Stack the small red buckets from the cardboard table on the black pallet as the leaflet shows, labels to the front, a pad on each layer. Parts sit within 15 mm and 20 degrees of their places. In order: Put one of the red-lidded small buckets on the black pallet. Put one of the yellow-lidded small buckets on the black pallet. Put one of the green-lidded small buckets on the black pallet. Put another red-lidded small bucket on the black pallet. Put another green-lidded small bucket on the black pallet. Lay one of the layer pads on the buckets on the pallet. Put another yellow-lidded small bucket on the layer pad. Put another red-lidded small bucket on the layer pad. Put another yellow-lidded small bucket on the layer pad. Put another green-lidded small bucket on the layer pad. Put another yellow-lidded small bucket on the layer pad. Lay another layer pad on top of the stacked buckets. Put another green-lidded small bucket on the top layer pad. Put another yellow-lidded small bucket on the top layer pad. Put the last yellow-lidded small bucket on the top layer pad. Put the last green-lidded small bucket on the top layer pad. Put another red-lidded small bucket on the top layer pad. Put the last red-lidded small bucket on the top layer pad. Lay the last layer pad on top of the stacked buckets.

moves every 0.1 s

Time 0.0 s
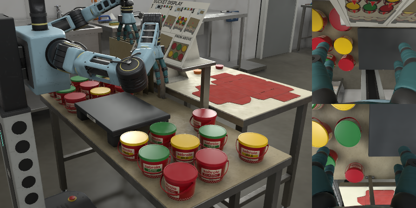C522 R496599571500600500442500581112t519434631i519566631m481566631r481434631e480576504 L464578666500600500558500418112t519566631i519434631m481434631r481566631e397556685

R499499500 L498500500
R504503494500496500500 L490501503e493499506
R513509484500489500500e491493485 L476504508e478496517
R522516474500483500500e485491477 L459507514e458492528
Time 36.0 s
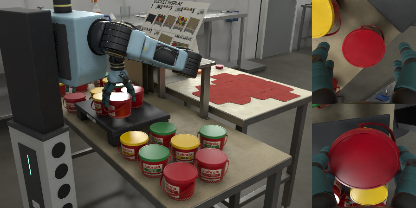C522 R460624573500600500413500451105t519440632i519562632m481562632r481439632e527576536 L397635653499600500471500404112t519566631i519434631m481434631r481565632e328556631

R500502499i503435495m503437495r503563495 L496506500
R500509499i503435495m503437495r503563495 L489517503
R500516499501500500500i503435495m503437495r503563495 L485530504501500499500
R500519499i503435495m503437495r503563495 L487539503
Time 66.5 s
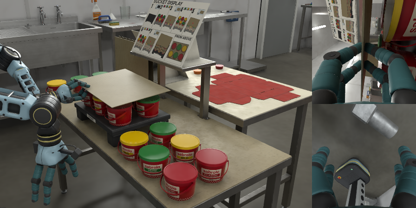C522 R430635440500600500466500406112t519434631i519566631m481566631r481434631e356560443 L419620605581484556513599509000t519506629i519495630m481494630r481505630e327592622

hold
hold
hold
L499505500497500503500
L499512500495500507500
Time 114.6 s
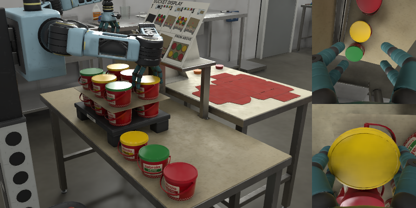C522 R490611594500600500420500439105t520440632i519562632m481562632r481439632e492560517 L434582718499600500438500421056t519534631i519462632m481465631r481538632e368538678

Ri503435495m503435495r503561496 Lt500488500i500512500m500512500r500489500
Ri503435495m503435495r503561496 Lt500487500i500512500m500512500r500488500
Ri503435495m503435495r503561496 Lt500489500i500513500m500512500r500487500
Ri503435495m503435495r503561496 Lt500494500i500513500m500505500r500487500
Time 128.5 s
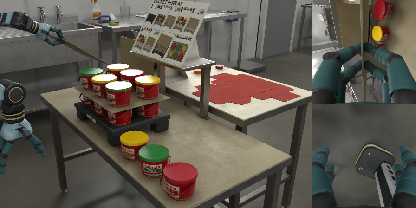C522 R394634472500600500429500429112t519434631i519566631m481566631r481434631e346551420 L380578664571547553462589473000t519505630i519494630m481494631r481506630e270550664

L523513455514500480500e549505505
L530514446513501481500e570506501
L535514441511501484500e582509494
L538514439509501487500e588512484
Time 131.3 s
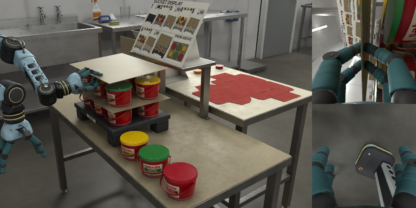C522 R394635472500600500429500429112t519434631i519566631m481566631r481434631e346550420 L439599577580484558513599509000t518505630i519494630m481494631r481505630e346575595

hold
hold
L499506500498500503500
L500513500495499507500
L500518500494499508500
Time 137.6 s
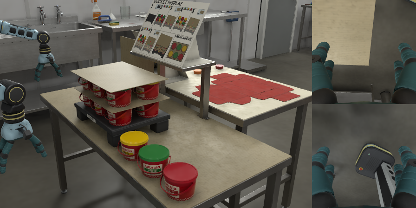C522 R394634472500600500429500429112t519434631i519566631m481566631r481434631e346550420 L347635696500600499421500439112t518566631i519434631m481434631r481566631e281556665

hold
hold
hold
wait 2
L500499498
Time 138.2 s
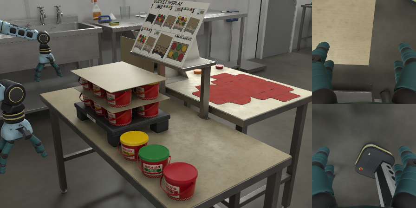C522 R394634472500600500429500429112t519434631i519566631m481566631r481434631e346550420 L347635696500600500421500439112t518566631i519434631m481434631r481566631e281556665

hold
hold
hold
hold
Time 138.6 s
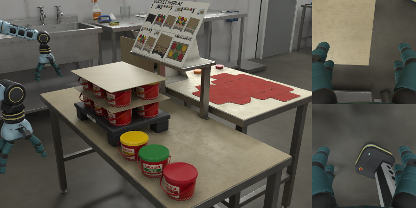C522 R394634472500600500429500429112t519434631i519566631m481566631r481434631e346550420 L347635695500600500421500439112t518566631i519434631m481434631r481566631e281556665

B504501501
B511502502
B520503503
B528505503
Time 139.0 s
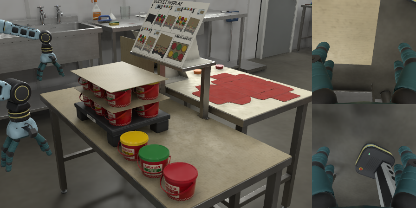C522 R399634475500600500430500429112t519434631i519566631m481566631r481434631e350550423 L351634698500600500421500438112t518566631i519434631m481434631r481566631e284556667

B535507505
B542508506
B548508507
B552509507
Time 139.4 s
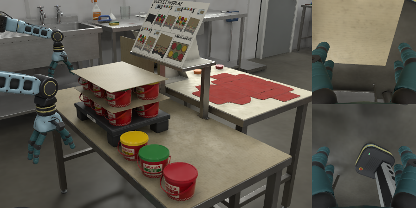C522 R417634487500600500431500428112t519434631i519566631m481566631r481434631e367550432 L365635709500600500422500437112t518566631i519434631m481434631r481566631e297556675

B556511508
B559511508
B561511509
B562511509
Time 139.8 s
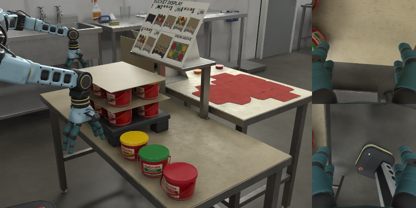C522 R440634503500600500433500426112t519434631i519566631m481566631r481434631e391550447 L383635723500600500424500435112t518566631i519434631m481434631r481566631e316556688

B561512509
B559511508
B556510508
B552509507
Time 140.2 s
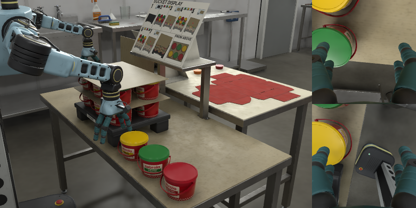C522 R463634519500600500435500424112t519434631i519566631m481566631r481434631e416550462 L400635738500600500426500433112t518566631i519434631m481434631r481566631e334556701

B547509507
B542508506
B535507505
B527505504
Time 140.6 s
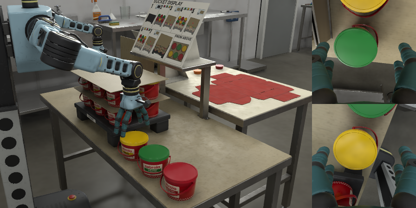C522 R478635531500600500436500423112t519434631i519566631m481566631r481434631e433550473 L411635749500600500427499432112t518566631i519434631m481434631r481566631e347556711

B519503503
B511502501
hold
hold
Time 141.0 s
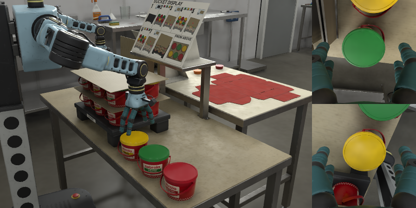C522 R481634533500600500436500423112t519434631i519566631m481566631r481434631e438550477 L414635751500600500427500432112t518566631i519434631m481434631r481566631e351556714

hold
hold
hold
L496512506
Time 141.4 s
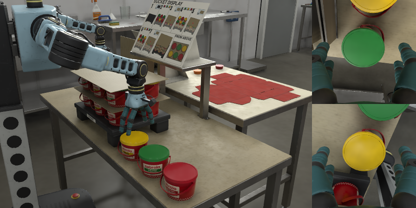C522 R481634533500600500436500423112t519434631i519566631m481566631r481434631e438550477 L414635751500600500427500432112t518566631i519434631m481434631r481566631e351556714

L492525510
L491537511
L493542508
L496538504
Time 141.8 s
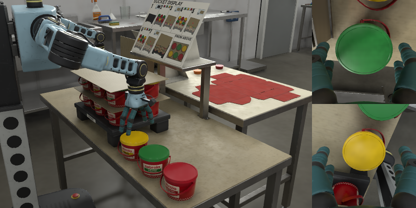C522 R481634533500600500436500423112t519434631i519566631m481566631r481434631e438550477 L412647754500600499427499432112t518566631i519434631m481434631r481566631e354560714

L498530501
L499518500
hold
hold
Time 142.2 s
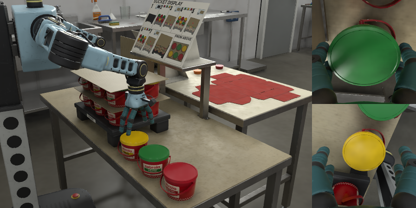C522 R481634533500600500436500423112t519434631i519566631m481566631r481434631e438550477 L411653754500600500427499432112t518567631i519434631m481434631r481567631e357563713

hold
Lr500498501
Lm500500501
Lt500484505i500523506m500523506r500476506
Lt500468506i500548504m500548504r500452505
Lt500455503i500566496m500567495r500432497
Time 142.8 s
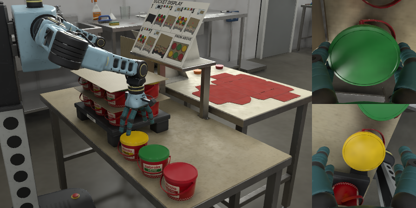C522 R481634533500600500436500423112t519434631i519566631m481566631r481434631e438550477 L411653754500600500427500432110t519563632i519438632m481437632r481564632e357563713

Lm500565494r500434496
L499493500i500563495m500564494
L499478500
L499458500
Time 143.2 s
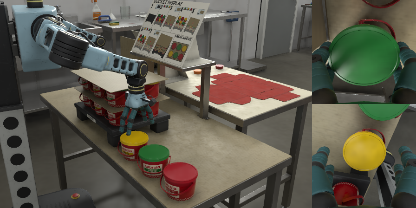C522 R481634533500600500436500423112t519434631i519566631m481566631r481434631e438550477 L412650755500600500427499432105t520561632i519439632m481439632r481562632e356562714

L499439499501501499500
L499426498500503499500
L499422498500503500500
L501422497500503500500
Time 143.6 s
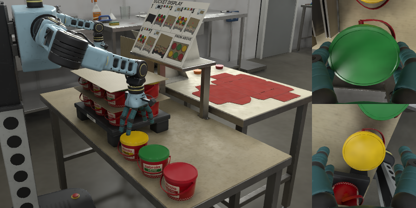C522 R481634533500600500436500423112t519434631i519566631m481566631r481434631e438550477 L411627754500600500425500434105t520561632i519439632m481439632r481562632e349555714

L502424494500503500500
L505426487500503500500
L508429477500503500500
L513435466500503501500
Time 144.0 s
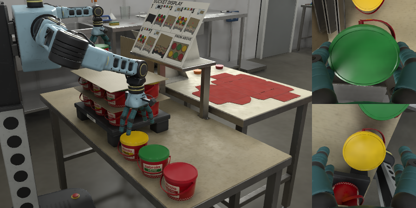C522 R481634533500600500436500423112t519434631i519566631m481566631r481434631e438550477 L413604750501600501423501436105t520561632i519439632m481439632r481562632e345551713

L518443455499503501500
L523452447499503501500
Re501501500 L525462440499503500500e513493502
L527470436500503500500e516493502
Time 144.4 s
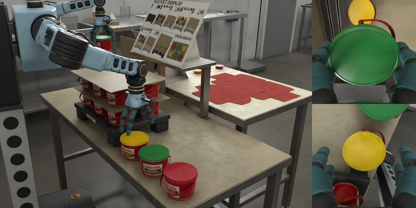C522 R481634533500600500436500423112t519434631i519566631m481566631r481434631e438550477 L421590733500600500421500439105t520561632i519439632m481439632r481562632e348549714

L527477433500503500500
L528481432499503500500
L528485431499503500500t498459502i501563494m501563494r501436495
L529488431499503500500i501563494m501563494r501436495
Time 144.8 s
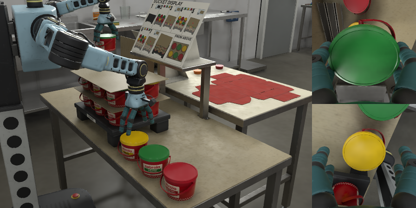C522 R481634533500600500436500423112t519434631i519566631m481566631r481434631e438550477 L431584712500600501419500441105t520561632i519439632m481439632r481562632e355548715

L529489430499503500500i501563494m501563494r501436495
L529490430499503500500i501563495m501563494r501436495e543496497
L528490430499503499500i501563495m501563494r501436495e549494493
L528490430500503499500i501563495m501564494r501436495e551494490
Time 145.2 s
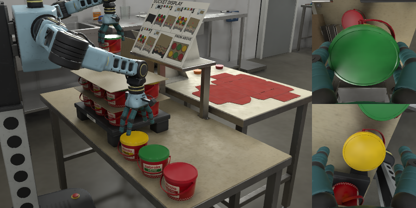C522 R481634533500600500436500423112t519434631i519566631m481566631r481434631e438550477 L441582689500600500417500444105t519560632i519439632m481439632r481562632e369547714

L528490430500503499500i502563495m502563494r502436495e553492486
L528490430500503500500i502563495m502563494r502436495
L528490431499503500500i502563495m502563494r502436495
L528490431499504500500i502563495m502563494r502436495e554487472
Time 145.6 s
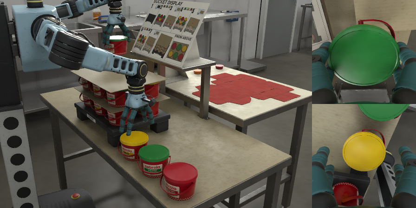C522 R481635533500600500436500423112t519434631i519566631m481566631r481434631e438550477 L451579667499600501415500447105t519560632i519439632m481439632r481562632e387544709

L528490431i502563495m502563494r502436495e552483467
L528491431499503499500i502563495m502563494r502436495e550482462
L528493431500503499500i502563495m502563494r502436495e548484457
L528495431500503499500i502563495m502563494r502436495
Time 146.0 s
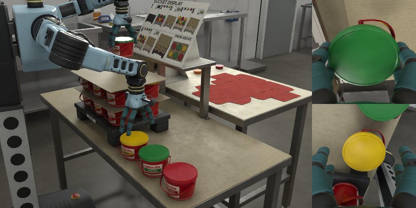C522 R481635533500600500436500423112t519434631i519566631m481566631r481434631e438550477 L461577645499600501414500450105t519560632i519439632m481439632r481562632e404539697

L528497430500503499500i502563495m502563494r502436495
L526503436499503499500i502563495m502563494r502436495
L521511445499503499500i502563495m502563494r502436495
L514513460i502563495m502563494r502436495
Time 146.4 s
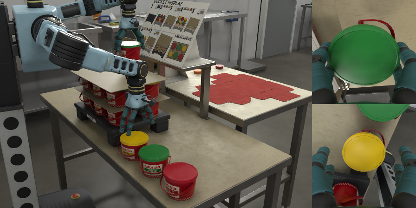C522 R482635533500600500436500423112t519434631i519566631m481566631r481434631e438550477 L470580624499600501412499452105t519560632i519439632m481439632r481561632e417538681

L507509477i502563495m502563494r502436495
Li502563495m502563494r502436495
Li502563495m502563494r502436495
Li502563495m502563494r502436495
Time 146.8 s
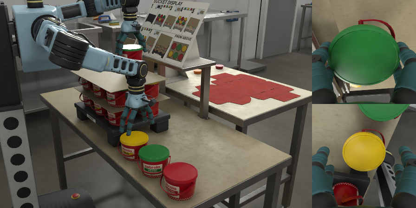C522 R481634533500600500436500423112t519434631i519566631m481566631r481434631e438550477 L471582621500600500412500453105t519560632i519439632m481439632r481562632e420539676

Li502563495m502563494r502436495
L499498500500500499500i502563495m502563494r502437495
Li502563495m502563494r503437495
R495506503 L498502501i503563494m503563494r503437495
R490518507 L498509501i503563494m503564494r503437495
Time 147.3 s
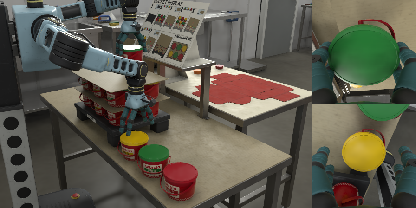C522 R481636533500600500436500423112t519434631i519566631m481566631r481434631e438551477 L471582620500600500412500453105t519560632i519439632m481439632r481561632e420539676

R487531509 L498515500i503563494m503564494r503437495
R488540508 L498519500t498459502i503563495m503564494r503437495
R492540505 L498517500i503563495m503564494r503437495e499506503
R495535502 L498514500i503563495m503564494r503437495e500504501
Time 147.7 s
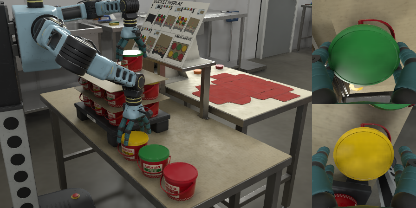C522 R478648535499600500436499423112t519434631i519566631m481566631r481434631e442554479 L471589620500600500412500453105t519560632i519439632m481439632r481561632e420542677

R497524501 L498509501i503563495m503564494r503437495
Li503563494m503564494r503437495
Li503563494m503564494r503437495
Rt500501500 Li503563494m503564494r503437495
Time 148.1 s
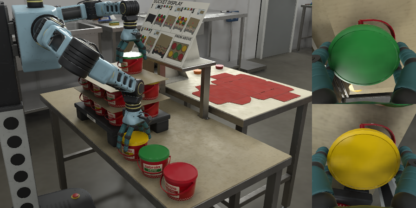C522 R478653536500600500436500423112t519433631i519566631m481567631r481433630e444556480 L471590620500600500412500453105t519560632i519439632m481439632r481561632e420543677

R498501500r500501501 Li503563494m503564494r503437495
Li503563494m503564494r503437495
Rt500508503i500489504m500489504r500512504 L498500500t498469503i502548500m502549500r502452501
Rt500524506i500464506m500464506r500538506 Lt499490502i501516503m501516503r501484503
Rt500540505i500441501m500441501r500561501 Lt500501500i500499500m500499500r500501500
Rt500544503i500434496m500434496r500567496 Lt500502500i500498500m500498500r500501500
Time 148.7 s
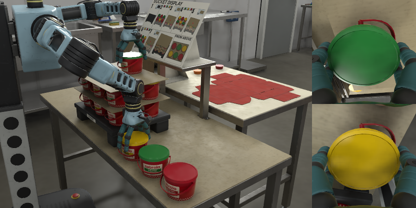C522 R478653536500600500436500423109t519437632i519562632m481563632r481437632e444556480 L471591620500600500412500453109t519562631i519437631m481437631r481563631e420543677

Ri500435495
Rr500565495 Lr500499501
R499498499m500436495 L499497501t500499501i500503502m500503502
R499485500 L499485501r500498501
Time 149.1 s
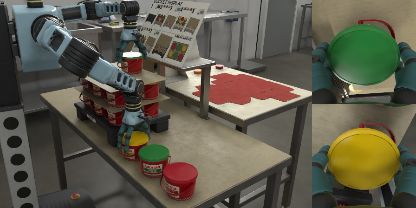C522 R478653535500600500436500423106t520439632i519561632m481562632r481438632e444556480 L471590620500600500412500453112t519564631i519434631m481434631r481566631e420543677

R499469500500500500500 L497470502500501499500i500504502m500504502
R499448501500502499500 L489459511500502499500i500504502r500496502
R498432501500503500500 L478458524500504500500t500501500i500501500m500501500r500499500
R499425501500504500500 L468472538500505500500i500498499m500498499r500501499
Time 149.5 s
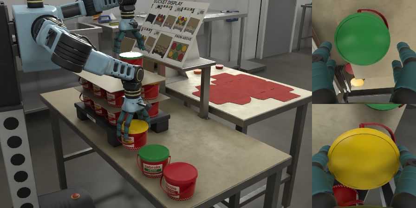C522 R478636535500600500434500425106t520439632i519562632m481562632r481438632e439552478 L468578624501600500411501455110t519564632i519438633m481437632r481563632e418538680

R499423501500504500500 L460490548500505500500t500502499i500497499r500503499e467499546
R499424501500505500500 L457508553500505501500i500497499
R499424501500505500500 L456518554500506501500m500498499
R500424502500505501500 L457523554500506501500
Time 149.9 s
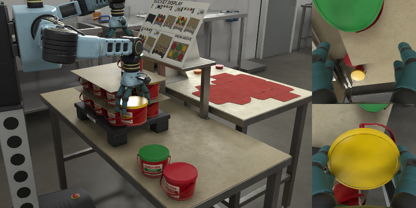C522 R478612535501600500430501428106t520439632i519562632m481562632r481438632e433546475 L454580641502600500408502461112t519565631i519435632m481435631r481566631e406540696

R501425505500504501500 L459525555500506501500
R504426511499504501500 L462526556500506501500
R507429519499504500500 L465528558500506502500
R513439533500504500500t498541502i501436495m501436495r501564495 L469528560501506502500e442513525
